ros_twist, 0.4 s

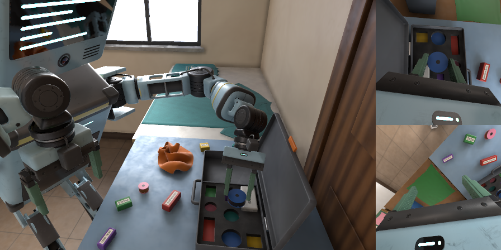R 412 -130 242, 0 0 -100, 0 100 0, 110. L 634 189 96, 18 -59 -79, -95 -30 0, 49. Base. Camera 818 -294 603, -51 70 -50, 81 59 0

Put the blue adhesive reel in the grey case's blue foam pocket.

right_twist: {linear: {x: 0.000, y: 0.000, z: 0.000}, angular: {x: 0.00, y: 0.00, z: 0.00}}
right_gripper: {position: 0.110}
left_twist: {linear: {x: 0.048, y: -0.116, z: -0.007}, angular: {x: -0.04, y: -0.02, z: -0.11}}
left_gripper: {position: 0.039}
cmd_vel: {linear: {x: 0.000, y: 0.000}, angular: {z: 0.000}}
